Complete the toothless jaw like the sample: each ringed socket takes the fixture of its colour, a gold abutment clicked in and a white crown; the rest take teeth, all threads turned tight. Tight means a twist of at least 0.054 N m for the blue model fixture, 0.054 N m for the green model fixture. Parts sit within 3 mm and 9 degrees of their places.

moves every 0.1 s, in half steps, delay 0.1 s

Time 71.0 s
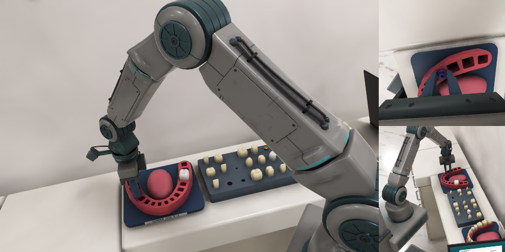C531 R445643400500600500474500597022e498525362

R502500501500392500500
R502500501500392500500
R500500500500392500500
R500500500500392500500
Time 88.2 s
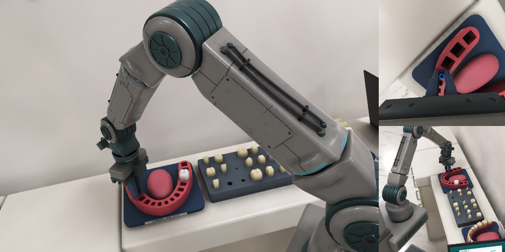C531 R446645400499600500552500585012e494525356

R501498498500604500500
R501498498499604502500
R499498498499606502500
R499498498498606501500
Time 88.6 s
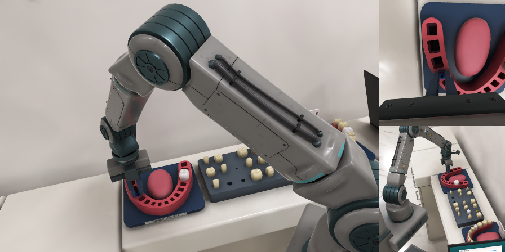C531 R446645400500600500597500522012e489527349

R499498498498604501500e476516465
R499498498500604500500
R499498498500604500500
R499498498499598502500
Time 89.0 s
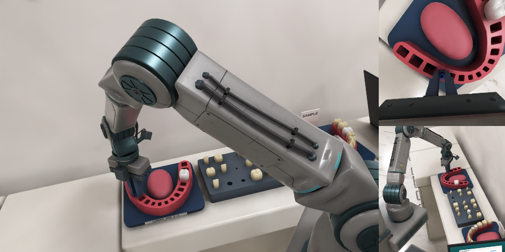C531 R446645400500600500584500445012e484531341

R498498499499588502500
R500498500500578500500
R502498499500570500500
R502498499500560500500
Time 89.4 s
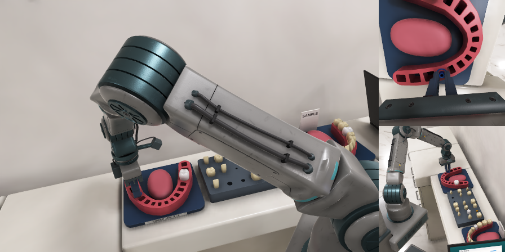C531 R445645400500600500531500405011e481534336

R502500499498552499500
R503500497498534499500
R501500496500514500500
hold
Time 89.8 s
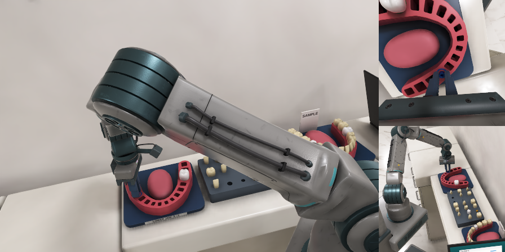C531 R445645400500600500494500400012e479536334

hold
R500500500500500500500
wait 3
R500500500500500500510
hold
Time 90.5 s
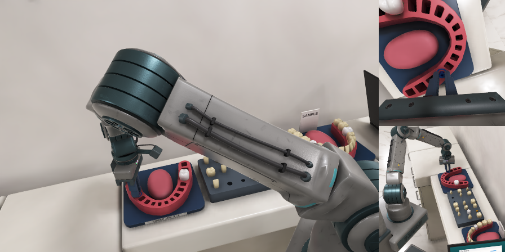C531 R445645400500600500493500400012e479536333

hold
hold
R502496501
R502482499
R505466497498498499500
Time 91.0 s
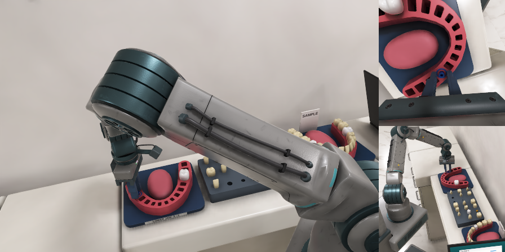C531 R445644400500600500493500400022e479536333

R515454504498496499500
R531450515500496500503
R565464528500496500500
R595482540500494500500
